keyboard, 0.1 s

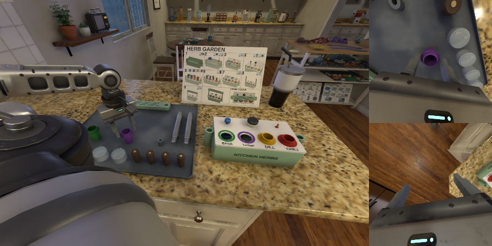R 466 99 -79, 0 100 0, -69 0 72, 110. L -223 374 401, 0 100 0, -78 0 -62, 52. Base. Head 46 40. Camera 439, 0 64 77, 100 0 0

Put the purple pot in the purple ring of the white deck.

L> r1 x27
